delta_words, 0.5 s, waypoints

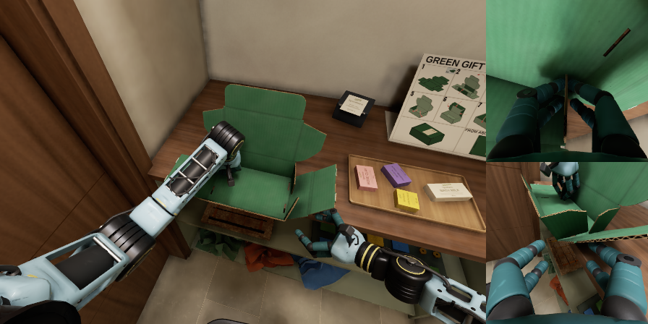R 177 567 256, -63 40 67, 65 -19 73, 61, tips 18 -39 131, 19 39 131, -19 39 131, -19 -38 131. L -59 583 465, -9 93 36, -98 -2 -20, 0, tips 17 6 130, 19 -7 129, -19 -14 131, -19 13 132. Base. Head 10 50. Camera 1427, 0 77 64, 100 0 0

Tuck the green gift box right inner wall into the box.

R left 17 up 26 away 9 tipaway 3 ccw 8 tipright 19 open 2t500500500i500502500m500500500r500500500 L right 1 down 17 near 2 tipnear 1t501478489i500531478m500500500r500501500 B500500500
